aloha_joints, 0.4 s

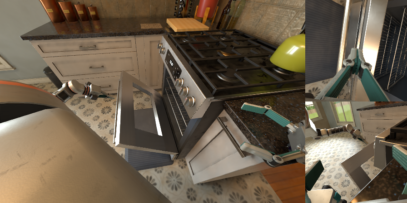R joints 50 40 -26 116 -82 75 -72, 503 -73 948, -10 99 -14, 99 10 -1, 144. L joints -11 49 33 88 -104 66 -6, 500 647 629, 67 -29 -68, 47 -54 69, 0. Torso joints 153. Camera 207 47 1230, 54 39 -74, 59 -81 0
[-0.189, 0.854, 0.568, 1.540, -1.808, 1.147, -0.098, 0.00, 0.875, 0.707, -0.453, 2.025, -1.423, 1.312, -1.263, 1.00, 0.153]

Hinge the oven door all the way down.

[-0.150, 1.128, 0.360, 1.861, -2.290, 1.141, 0.527, 0.00, 0.813, 0.686, -0.425, 2.003, -1.377, 1.299, -1.312, 1.00, 0.152]
